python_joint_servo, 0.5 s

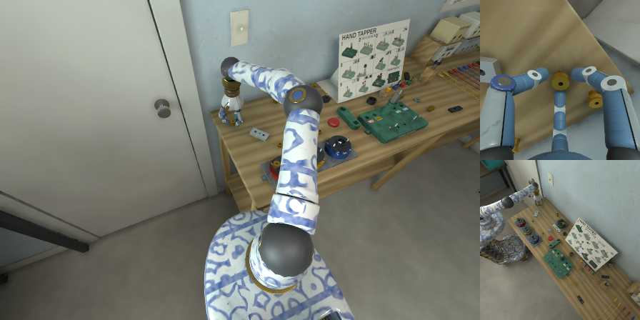R joints 39 68 64 68 -59 76 4, 641 -98 28, 1 -1 -100, 96 27 1, 36, tips 0 -27 146, 23 13 147, -22 13 147. Torso joints 521. Base. Head -22 55. Camera 7 124 675, 53 -21 -82, -37 -93 0
arm.servo_j([0.685, 1.180, 1.122, 1.186, -1.037, 1.329, 0.076])
arm.gripper.move(0.036)
arm.move_thumb(0.000, -0.027, 0.146)
arm.move_index(0.023, 0.013, 0.147)
arm.move_middle(-0.022, 0.013, 0.147)
torso.move(0.521)
base.move(0.000, 0.000, 0.000)
head.move(-0.382, 0.959)

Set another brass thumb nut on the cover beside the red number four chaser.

arm.gripper.move(0.019)
arm.move_thumb(0.000, -0.019, 0.147)
arm.move_index(0.014, 0.008, 0.147)
arm.move_middle(-0.013, 0.007, 0.147)
